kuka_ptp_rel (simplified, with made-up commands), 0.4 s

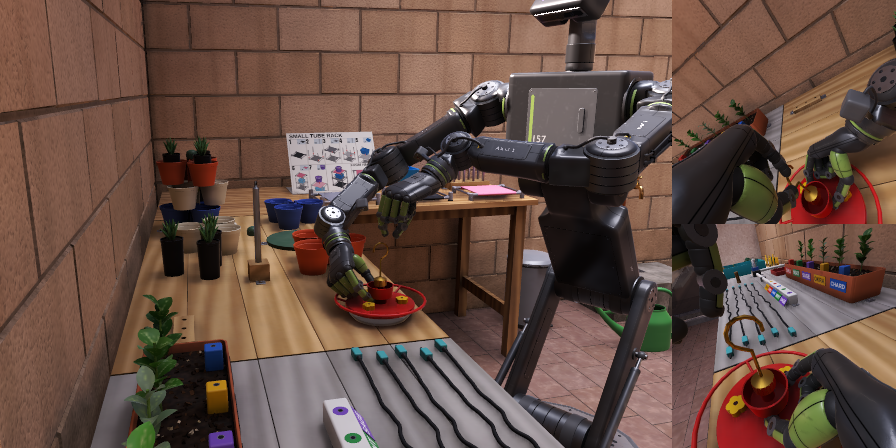R joints 50 37 -66 55 127 -46 -27, 563 -162 39, -25 67 -70, 93 38 2, 16, tips 20 27 122, 19 71 124, 6 45 63, -10 43 56, -22 42 51. L joints 72 3 -85 88 24 -72 76, 530 -143 177, 21 -13 -97, -94 26 -24, 3, tips 15 -33 122, 16 -60 123, 6 -44 73, -10 -40 65, -21 -39 58. Torso joints 432. Base. Camera 1415 611 469, -67 -70 -23, -72 69 0

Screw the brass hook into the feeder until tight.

R: PTP_REL {A1 0.01, A2 0.28, A3 -0.10, A4 0.58, A5 -0.12, A6 0.23, A7 0.36}
R: GRIP(0.9)
L: PTP_REL {A1 3.04, A2 -5.03, A3 0.16, A4 -8.14, A5 4.78, A6 -6.54, A7 9.80}
L: GRIP(13.5)
L: SET_thumb({thumb_x -0.8, thumb_y 2.4, thumb_z 1.4})
L: SET_index({index_x 0.1, index_y -3.8, index_z 1.0})
L: SET_middle({middle_x 0.0, middle_y 0.1, middle_z 2.5})
L: SET_ring({ring_x 0.1, ring_y 0.1, ring_z 1.0})
L: SET_little({little_x 0.3, little_y 0.1, little_z 1.1})
